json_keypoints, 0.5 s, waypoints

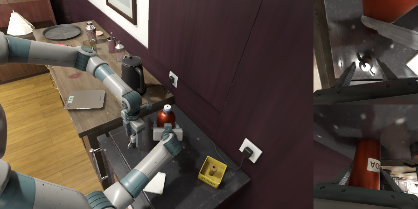R 727 -12 90, 40 76 -51, -88 47 0, 90. L 560 12 40, 0 0 -100, 18 -98 0, 76. Base. Camera 327 -573 855, 38 63 -68, 87 -49 4
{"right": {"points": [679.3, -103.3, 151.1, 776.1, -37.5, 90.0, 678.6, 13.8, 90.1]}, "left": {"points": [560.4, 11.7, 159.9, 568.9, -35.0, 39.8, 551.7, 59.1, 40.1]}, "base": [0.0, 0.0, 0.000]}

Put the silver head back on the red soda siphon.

{"right": {"points": [679.4, -103.5, 150.9, 771.8, -35.4, 89.8, 683.4, 11.3, 89.9]}, "left": {"points": [559.6, 12.1, 138.0, 568.4, -34.9, 18.0, 551.3, 59.3, 18.0]}}
